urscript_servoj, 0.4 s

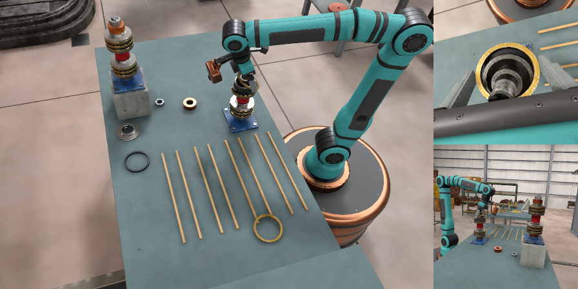R joints 21 -11 112 -9 97 -20, 433 -179 223, -34 -4 -94, 0 100 -4, 100. Camera 890 746 1111, -22 -58 -79, -95 30 4
servoj([0.3649, -0.1908, 1.9498, -0.1569, 1.6967, -0.3534])
rq_move(24)

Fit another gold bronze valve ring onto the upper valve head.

servoj([0.3629, -0.1820, 1.9022, -0.1572, 1.7531, -0.3844])
rq_move(60)
